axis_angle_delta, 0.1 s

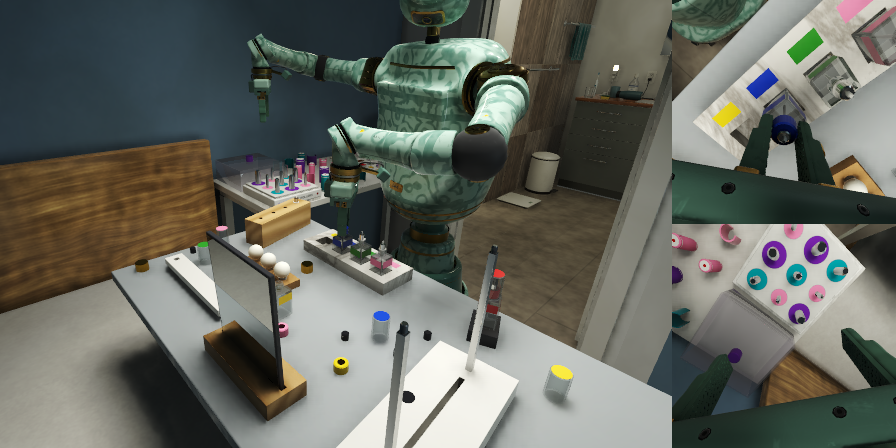R 377 -465 1056, -1 0 -100, 42 91 0, 110. L 413 140 888, 1 -1 -100, 65 76 0, 24. Base. Camera 854 868 1275, -46 -79 -41, -87 49 2

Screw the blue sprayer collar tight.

right position: 0.0 0.0 0.0
left position: 0.0 0.0 0.0; rotation: 0.02 -0.01 -1.00 27.5; gripper: 0.0
